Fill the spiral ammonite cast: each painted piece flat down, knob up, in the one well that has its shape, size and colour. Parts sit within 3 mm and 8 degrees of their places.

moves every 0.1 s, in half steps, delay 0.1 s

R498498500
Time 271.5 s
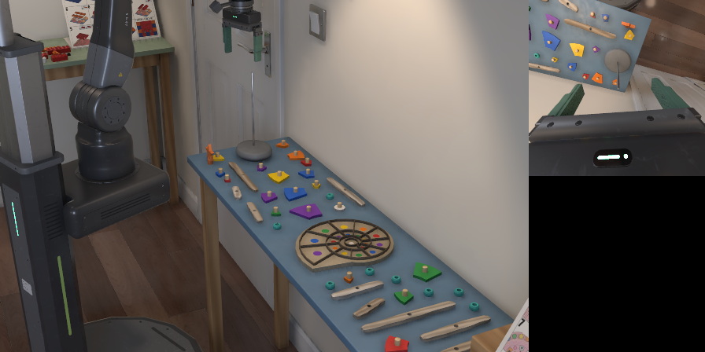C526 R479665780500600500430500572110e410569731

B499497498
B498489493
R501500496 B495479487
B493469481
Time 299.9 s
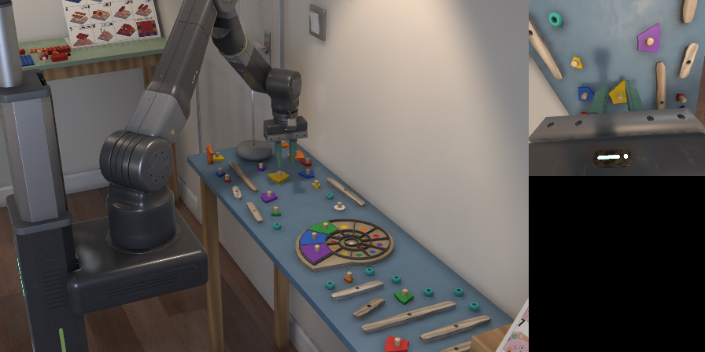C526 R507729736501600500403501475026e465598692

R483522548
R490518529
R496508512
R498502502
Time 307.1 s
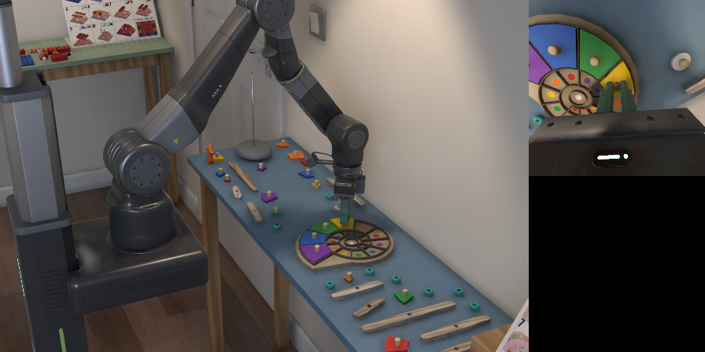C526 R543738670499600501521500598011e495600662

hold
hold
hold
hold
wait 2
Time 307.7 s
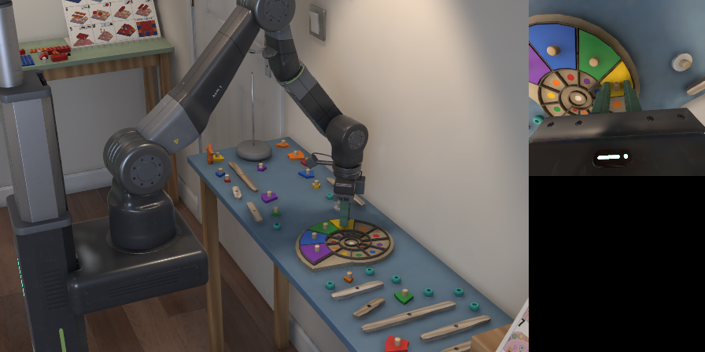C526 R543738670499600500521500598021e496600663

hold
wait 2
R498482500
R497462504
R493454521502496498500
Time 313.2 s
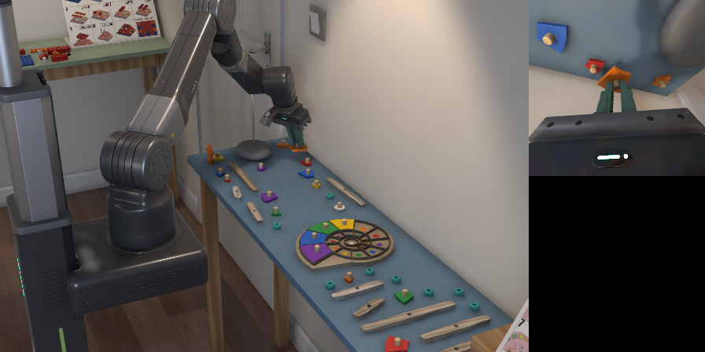C526 R519730774524593528423500564011e463613707

R540468377500480500500
R541476373500476500500
R541484373498476500500
R541490373498476500500
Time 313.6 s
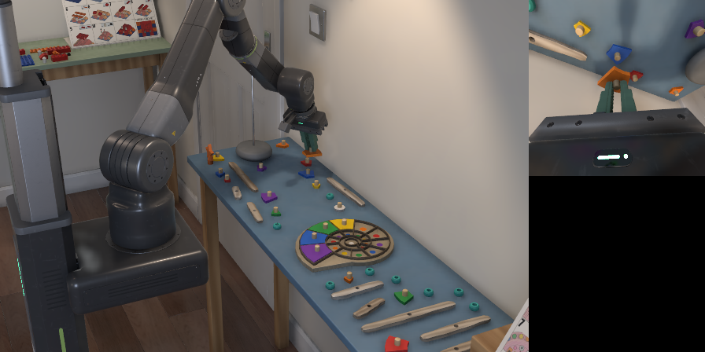C526 R528724747519593532414500551011e469600692

R539494370498474500500
R541496371498474502500
R541498371500474500500
R541502371500474500500
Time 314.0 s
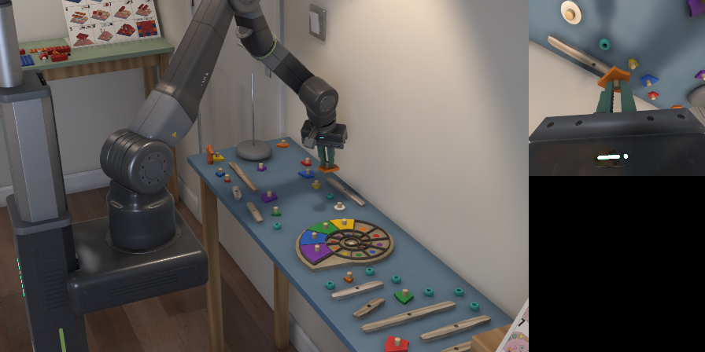C526 R537723720512593534406500534011e478594676

R541504373498474500500
R539510372498474500500
R539516372498474500500
R538518376498474500500
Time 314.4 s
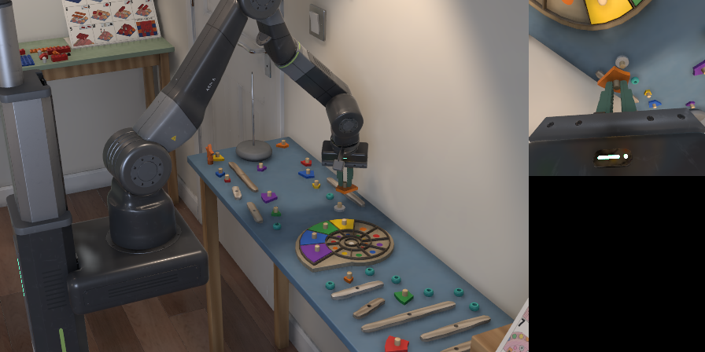C526 R546725691506593536401500515011e488593661

R534522396500478500500
R526524419500484500500
R516522444498488500500
R509516463498492500500
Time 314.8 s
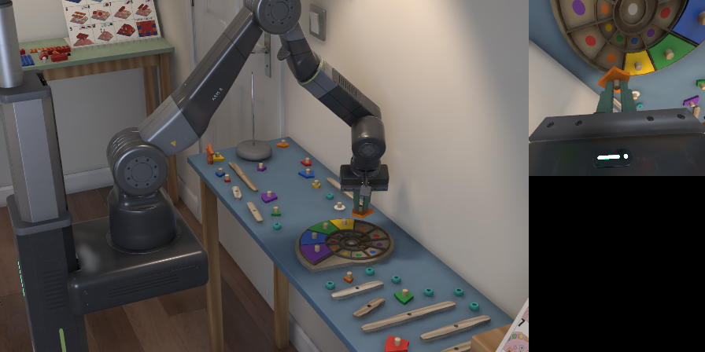C526 R553730670500593536400500500011e499597649

R505508482
R501502496
hold
hold
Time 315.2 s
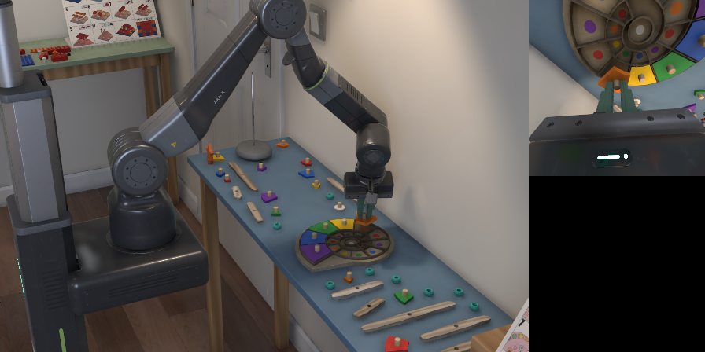C526 R554731667499593535400500498011e501599646

hold
hold
hold
R496500501
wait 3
R498500500
R498506500
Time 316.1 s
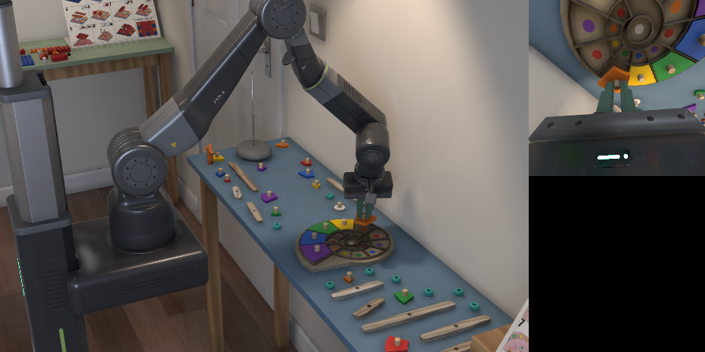C526 R554732667499593535400500498011e501599647

R500510500
R500510500
R498508500
R498508500
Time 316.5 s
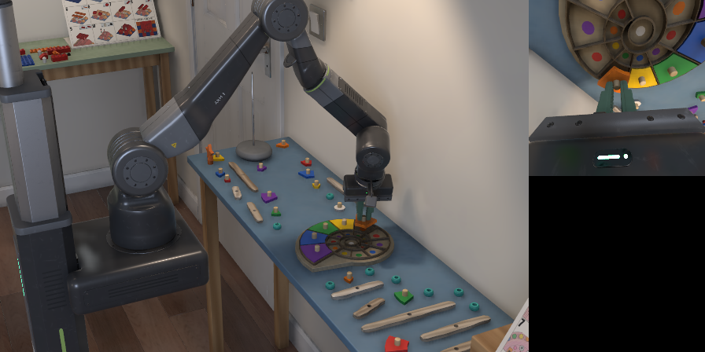C526 R554734667499593535400500498011e503601647

R498510500
R500510500
R500510500
R498508500
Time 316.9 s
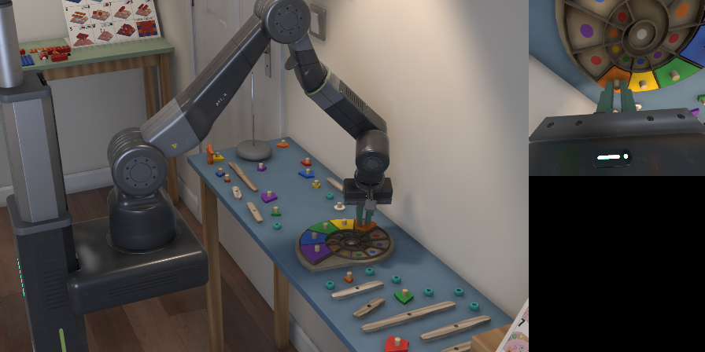C526 R554736667499593535400500498011e504602647

R498506500500500500510
R498502500500500500508
hold
hold
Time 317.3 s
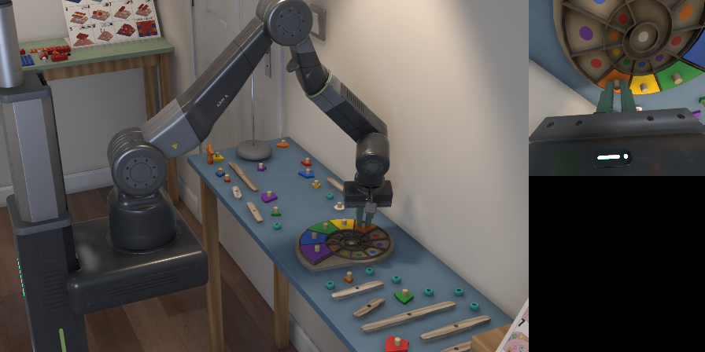C526 R554738667499593535400500498018e505603647

hold
hold
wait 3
R498480500
R498462498500498498500
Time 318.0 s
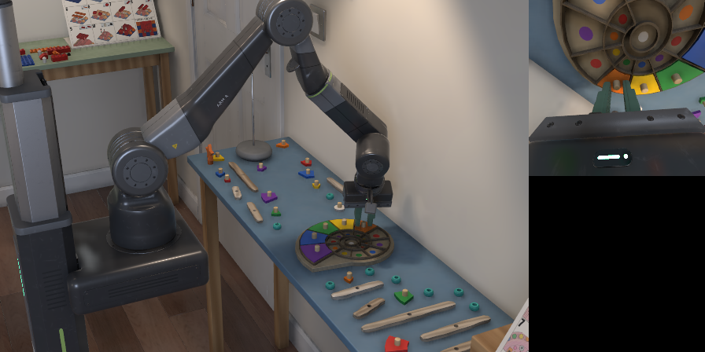C526 R554738667499593535400500498019e505603647

R499456478500496498500
R499458451500496500507
R500464415500492500500
R502470389500488500500
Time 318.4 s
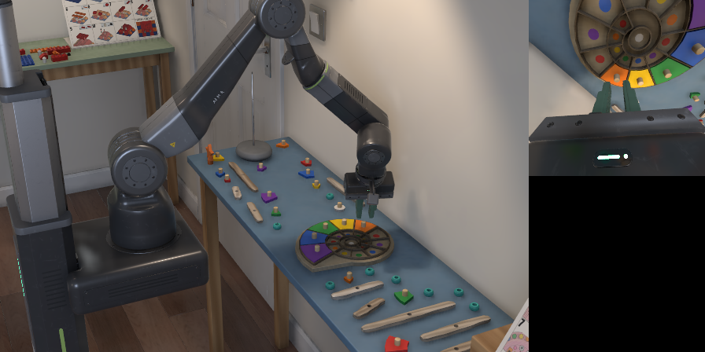C526 R554729662499593536400500495019e501598643

R504480377496486499500
R504486377490484499500
R504492377486482498500
R504494377482482497500
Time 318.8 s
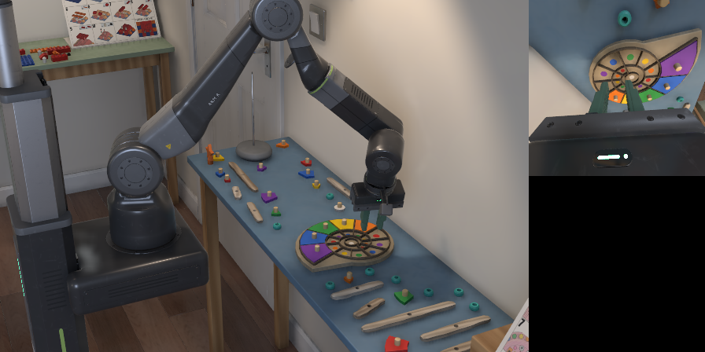C526 R555724637496594533401501485026e500595629

R504498377481484495500
R504500377479484495500
R504504375479482495500
R504506377481482493500
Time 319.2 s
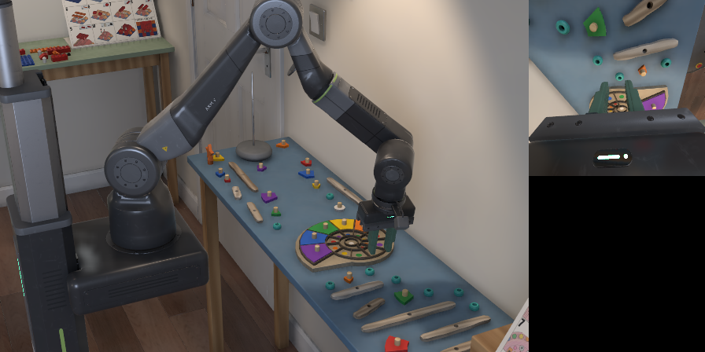C526 R556724609495598519404500473026e501596619

R504508377481482493500
R504512377481482493500
R504518377485482492500
R503522381489484494500
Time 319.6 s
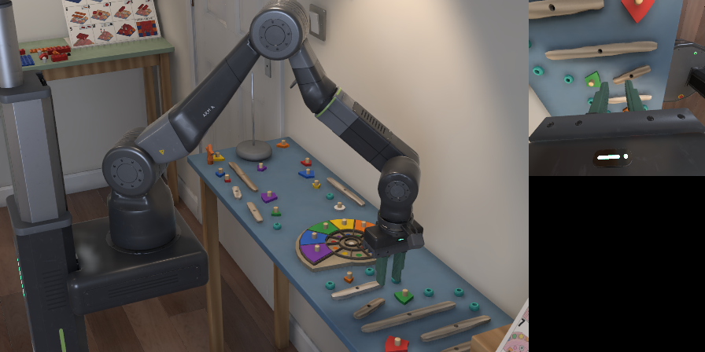C526 R557726582498600505409500460026e502599608

R503524399492486497500
R503526422496488497500
R502522446498492498500
R501518466498494500500
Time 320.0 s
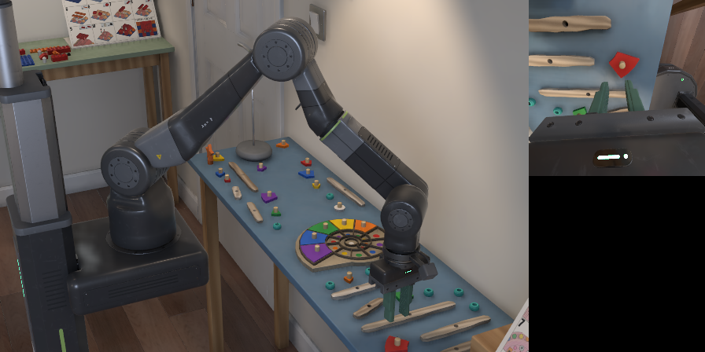C526 R557732558500600501414500449026e505607595

R500510486
R498502498
hold
hold
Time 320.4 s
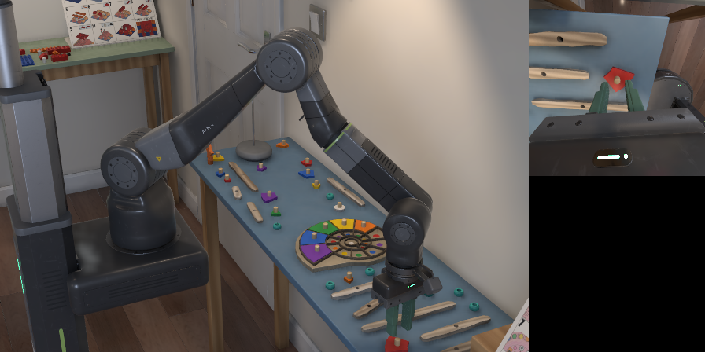C526 R558734555500600500415500447026e506609594

R498510502
R498522502
R496528501
R496526501
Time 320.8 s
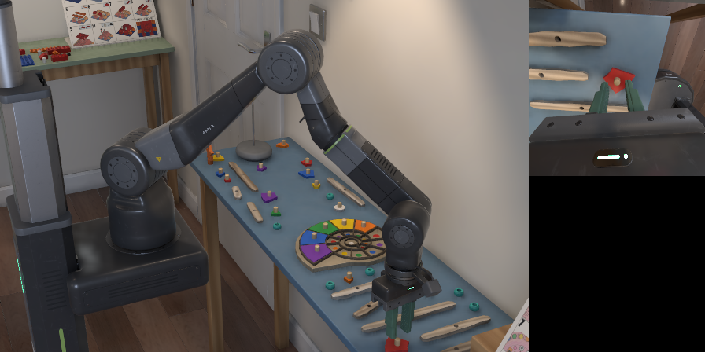C526 R558736555500600500415500448026e507610593

R498518502
R498510502
R498504502
hold
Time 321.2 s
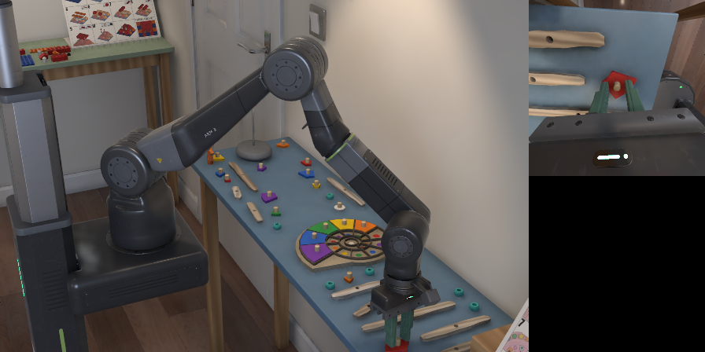C526 R558741555500600500415500448026e509613593

R498500500500500500474
hold
R498498502
hold
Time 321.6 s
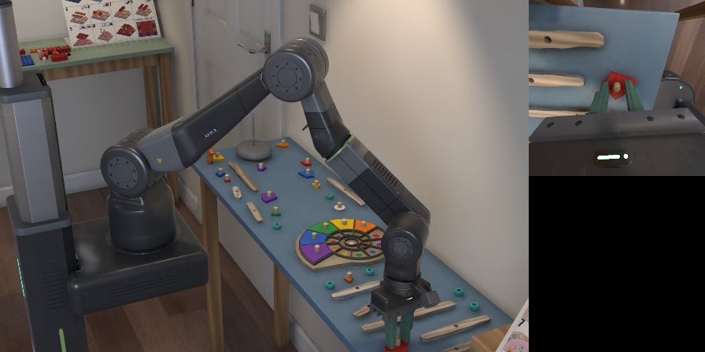C526 R558742555500600500415500448026e509613592

hold
hold
R498498500
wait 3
R498482502
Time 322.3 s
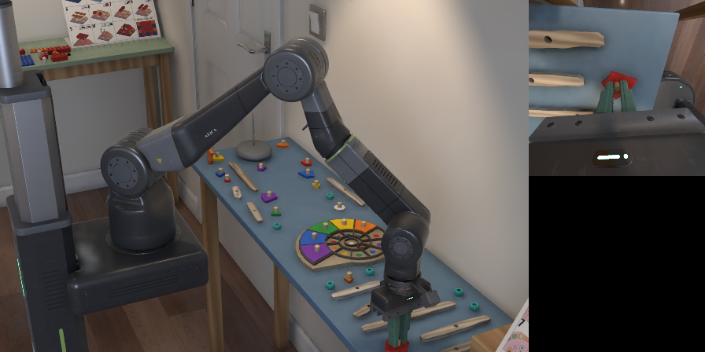C526 R558741555500600500415500448011e509613592

R497464504500502498500
R497452518500512498500
R499448536500524500500
R500452569500538502500
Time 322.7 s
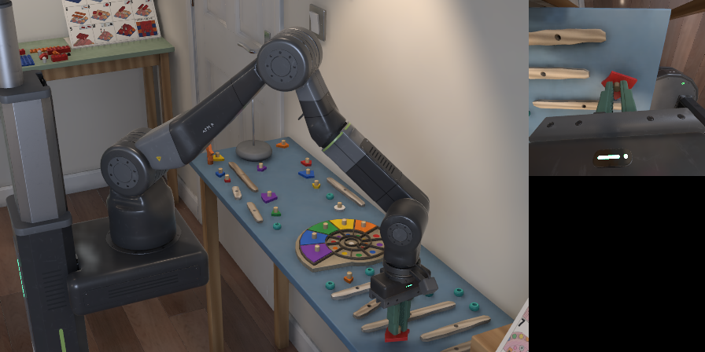C526 R558734558501600500412501453011e506608594

R502458597502550500500
R502468611500566500500
R499476615500578500500
R499484615502582500500
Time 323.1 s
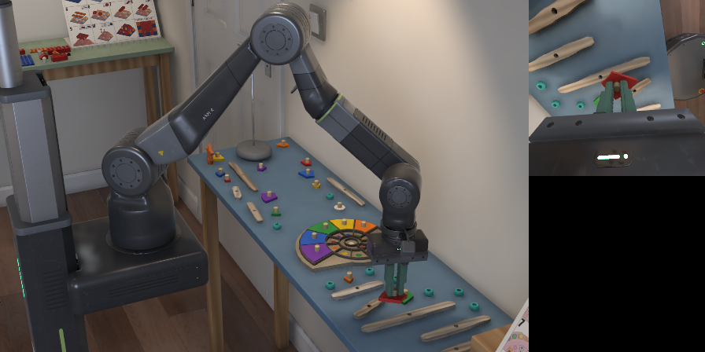C526 R558726579500600499400500495011e503600607

R501488615502582500500
R501492615502582500500
R501496617502582500500
R501498617500584500500
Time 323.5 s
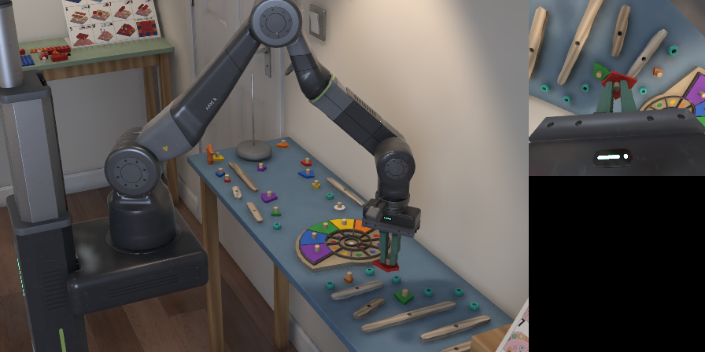C526 R559724604500600500416500554011e501596621

R501500615500584500500
R501504615502584500500
R501508615502582500500
R501514615500582500500
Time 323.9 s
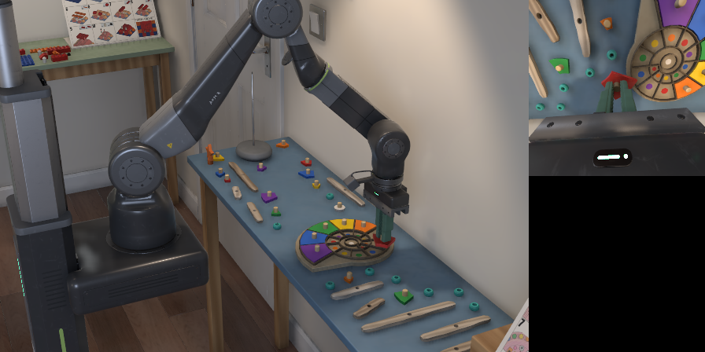C526 R560725630500600500464500593011e500596635

R502518611500582498500
R500522595502572498500
R499522575502556498500
R501520551502540500500
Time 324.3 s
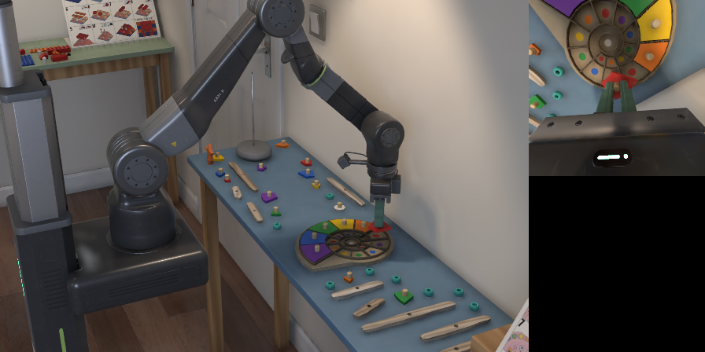C526 R561729652500600500519500598011e501599649

R500516530502528500500
R498508514
R497502504500504500500
hold
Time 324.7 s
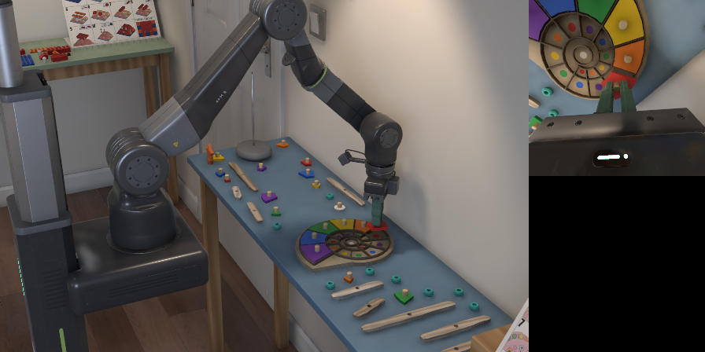C526 R561732658500600500536500593011e502602654

hold
hold
R498502498
R500508498
R500510500
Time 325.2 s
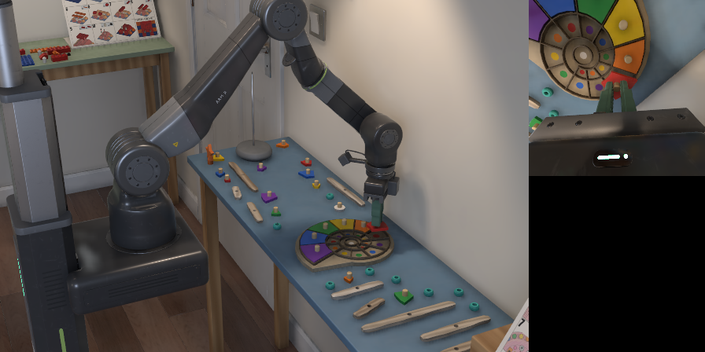C526 R561733658500600500536500593011e502602654

R498510500
R498508500
R498510500
R498510500
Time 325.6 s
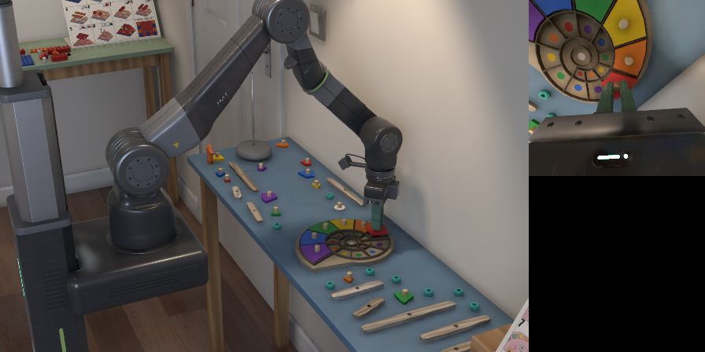C526 R561735658500600500536500593011e503604654

R498510500
R498510500
R500508500500500498510
R498504500500500498508
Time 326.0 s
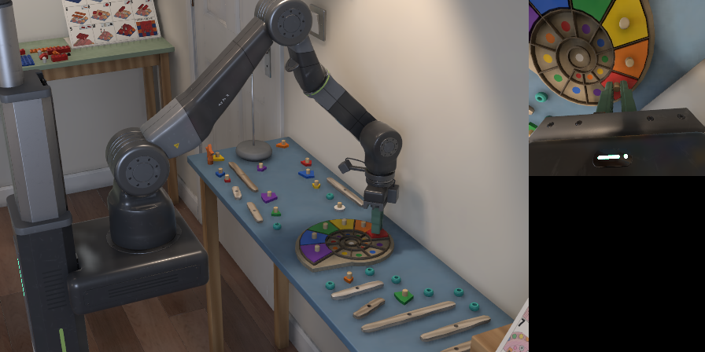C526 R561738658500600500536500593011e504605655

R498500500
hold
hold
hold
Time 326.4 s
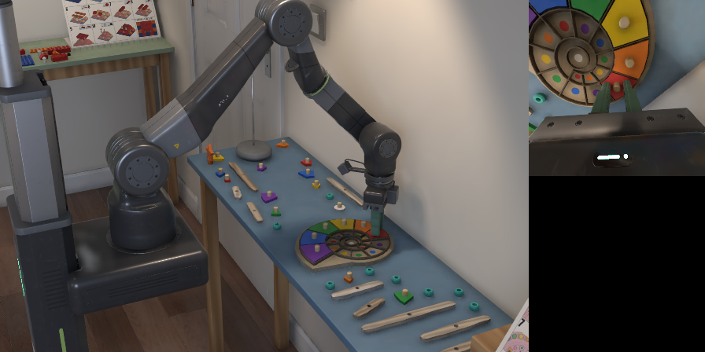C526 R561738658501600500536500593019e505606655

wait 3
R498480500
R496462501
R480454515500502500500
R461458533500506502507
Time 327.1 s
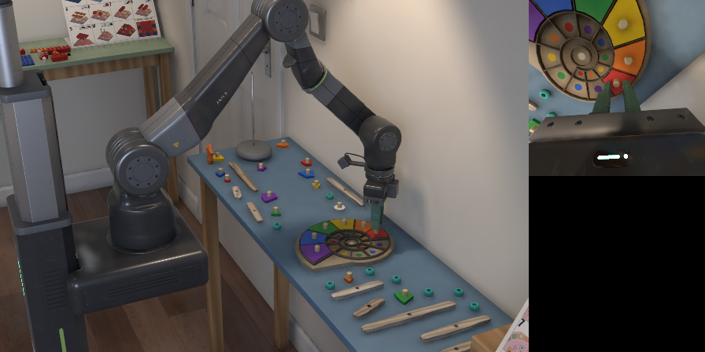C526 R560733659501600500536500593019e503603654

R435466555500508502500
R417474573500512500500
R405482581500514500500
R403488583500516500500
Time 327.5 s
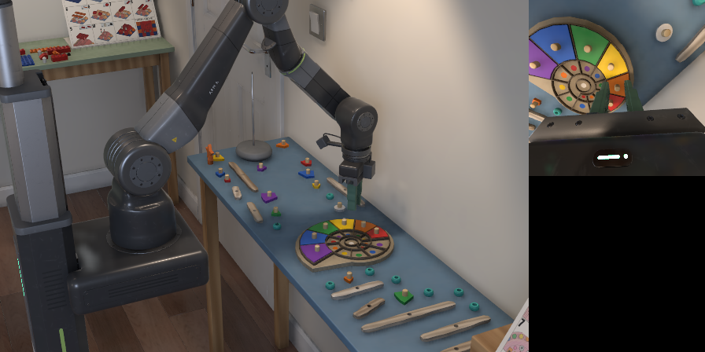C526 R545726672500600500543500590026e492595659

R405494581500518500500
R405498581502518500500
R405504581502518500500
R405508581500518500500
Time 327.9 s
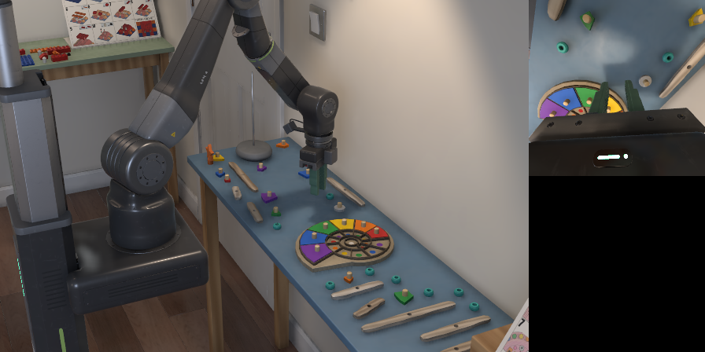C526 R525726690501600500555500584026e479590669

R405512581500518500500
R409516580502516500500
R421520567502514502500
R438524551502512502500
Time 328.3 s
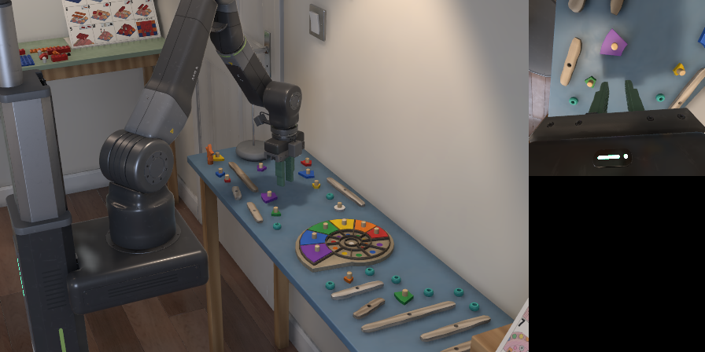C526 R505729708501600500565500576026e467590680

R459522534502508500500
R473518520502506500500
R487510508
R496502501
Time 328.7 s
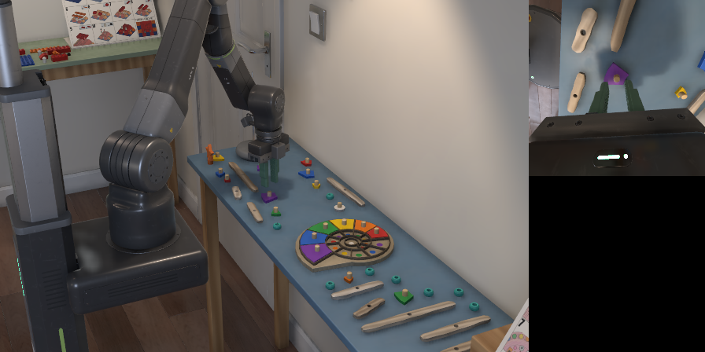C526 R496734715501600500570500572026e462593688

hold
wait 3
R501498496
hold
R501498496
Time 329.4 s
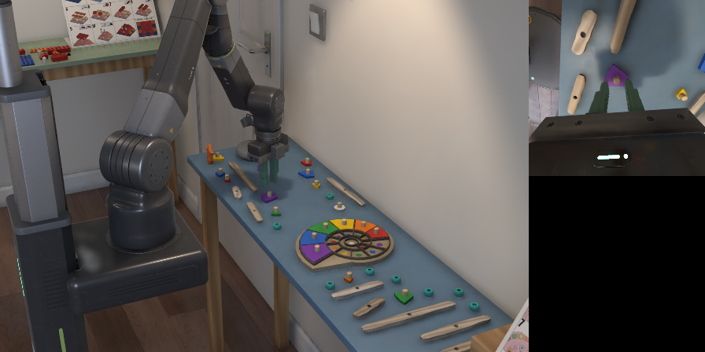C526 R497734715500600500570499572026e462593688

hold
hold
R500512498
R501524496
R501528496
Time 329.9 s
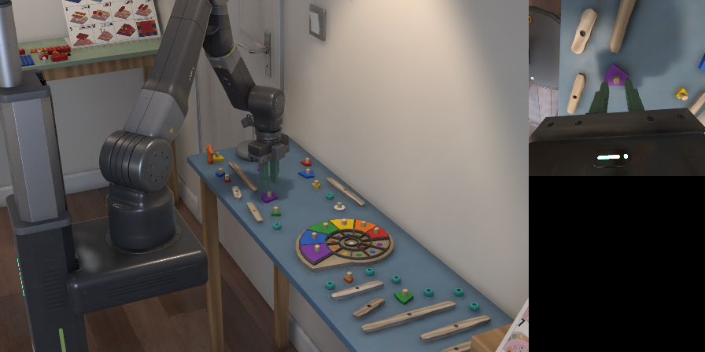C526 R497735715500600500570500572026e463594689

R501526496
R500520498
R498512498
R498504498
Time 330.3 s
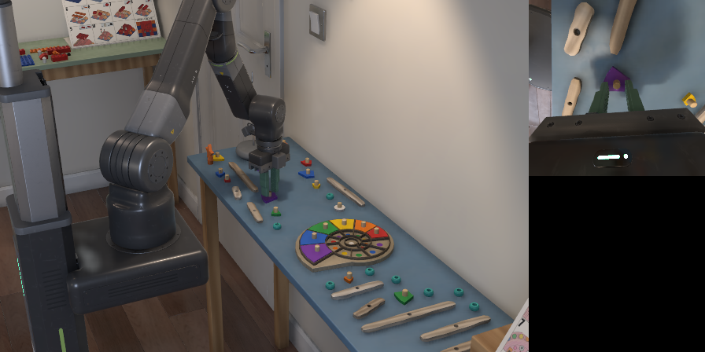C526 R497741715500600500570500572026e465598692

hold
R500498498500500500474
hold
hold
hold
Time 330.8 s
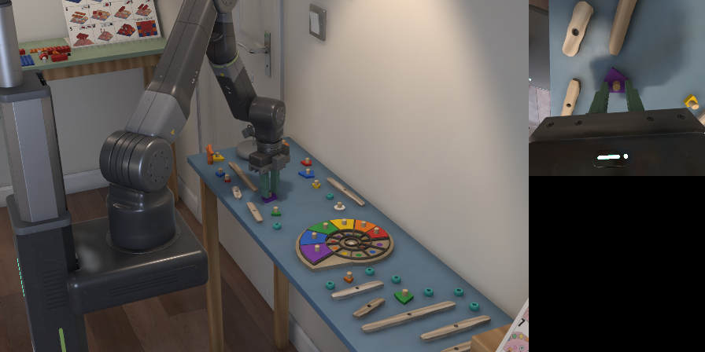C526 R497741715500600500570500572026e465598693

hold
hold
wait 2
R498482498
R501466496500498500500
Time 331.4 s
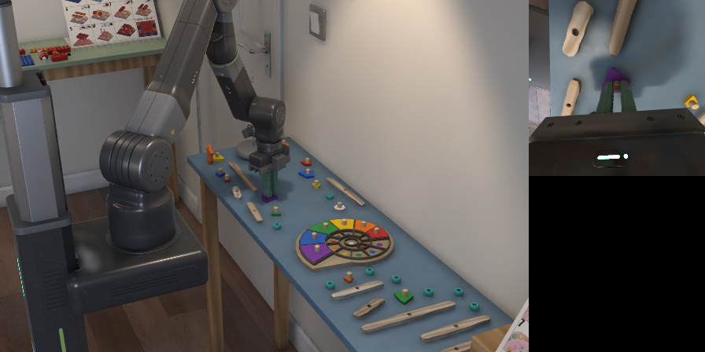C526 R497741715500600500570500572011e465598693

R508454487500488500500
R520452475500476500500
R541454455500460500500
R560460436500446500500
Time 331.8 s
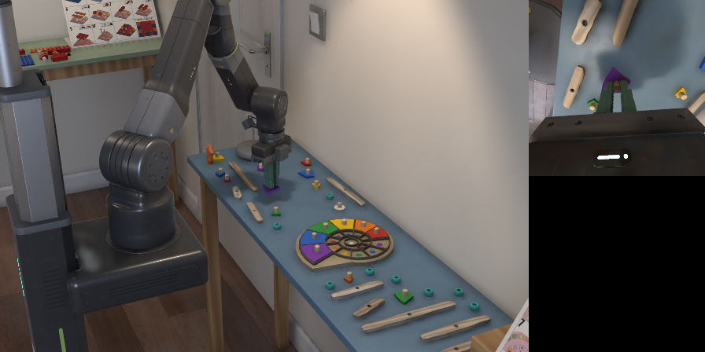C526 R499733712500600500563500578011e464592686

R569470427500432500500
R570478423498420500500
R572484424498414498500
R572488424498412498500
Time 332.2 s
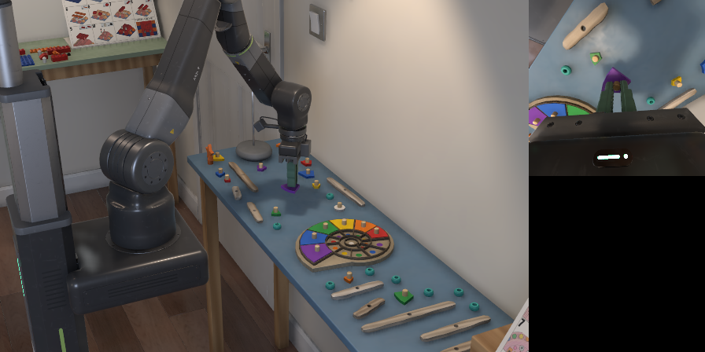C526 R514726698500600500517500598011e471588674

R572492424500412500500
R572496424500412500500
R572500424498412498500
R574502426498412498500
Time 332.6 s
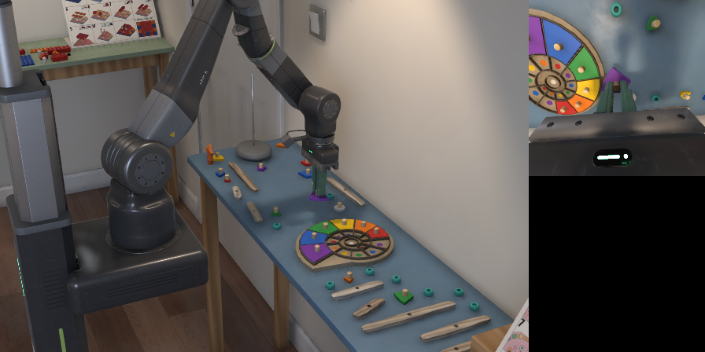C526 R529724681500600501453499588011e480589665

R572504426498414500500
R572508424500414500500
R572512424500412498500
R569518427498414498500
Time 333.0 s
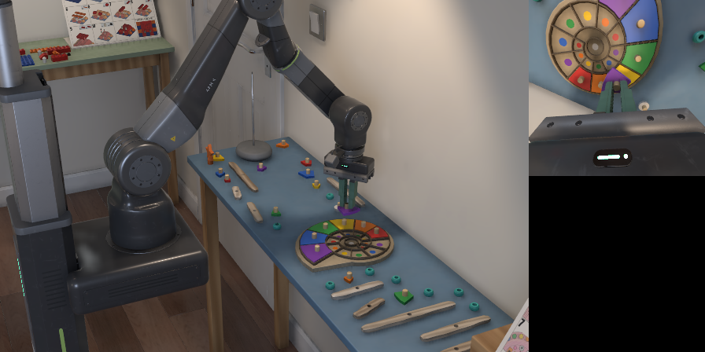C526 R546725664499600501409499541011e491593656

R558520438498426498500
R543520452500440498500
R529518468500458498500
R519514481498472500500
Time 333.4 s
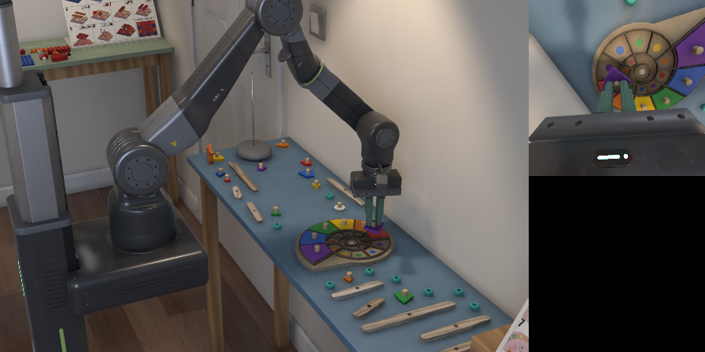C526 R559730651500600501401500486011e500599649

R507508491498486500500
R500502498500496498500
hold
R498498500
